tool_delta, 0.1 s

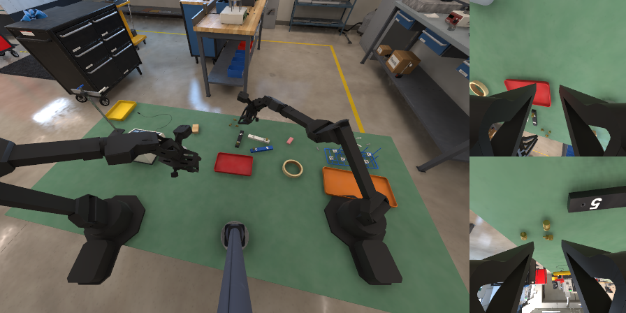R 29 600 669, -61 76 21, -32 0 -95, 36. L -155 511 301, 32 94 15, -92 26 29, 30. Head 0 55. Camera 1508, 0 82 57, 100 0 0

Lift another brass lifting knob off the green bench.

R502500504500500500500 L500500500500500500499
